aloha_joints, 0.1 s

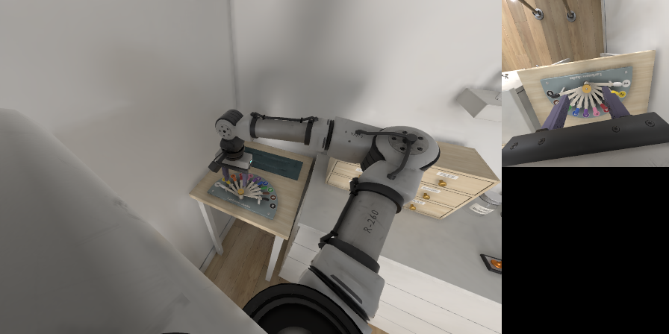R joints 12 108 -89 115 107 -83 88, 537 321 963, 0 0 -100, -24 97 0, 60. Torso joints 623. Camera 237 47 1418, 59 41 -70, 57 -82 0
[0.211, 1.890, -1.546, 2.011, 1.872, -1.456, 1.539, 0.55, 0.623]

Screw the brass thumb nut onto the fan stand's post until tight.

done
